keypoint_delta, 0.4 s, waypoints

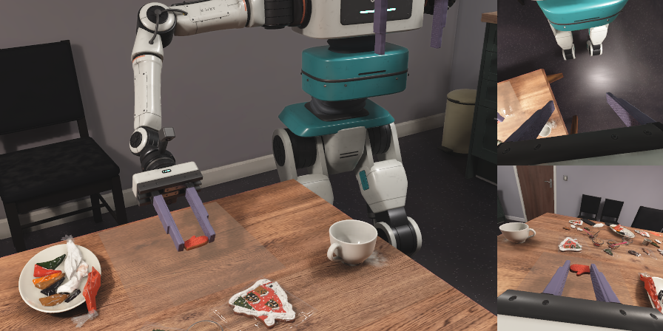R -119 496 810, 42 42 -80, -88 -2 -47, 49. L 333 224 1121, 0 100 0, 95 0 31, 128. Camera 1298, -2 40 92, 100 4 0

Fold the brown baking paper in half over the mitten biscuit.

R497535498496496496503499502 L500500500
